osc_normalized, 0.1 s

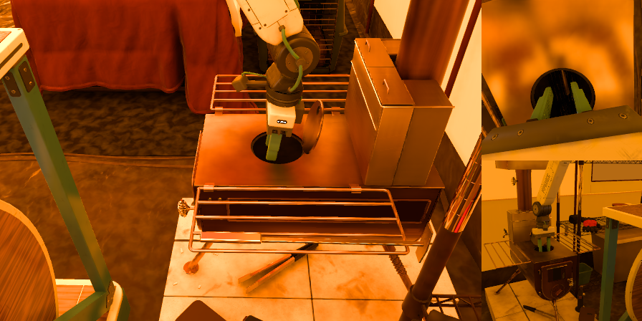R 418 -647 537, 0 14 -99, 100 0 0, 36. Camera -266 -616 1087, 76 4 -65, 3 -100 -2

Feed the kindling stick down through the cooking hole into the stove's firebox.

[0.004, -0.005, 0.131, -0.006, -0.001, 0.000, -0.39]
